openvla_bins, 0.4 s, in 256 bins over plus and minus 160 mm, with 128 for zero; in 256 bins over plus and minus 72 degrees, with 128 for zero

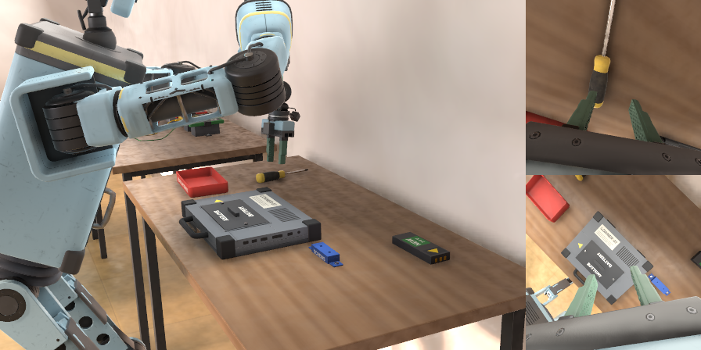R 8 -188 1504, 5 83 56, 98 5 -17, 52. L 41 -50 1993, -5 99 15, 58 15 -80, 50. Base. Camera 584, -5 -96 -28

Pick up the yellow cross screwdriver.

128 128 128 128 128 128 120 136 126 156 139 129 120 138 128 128 128
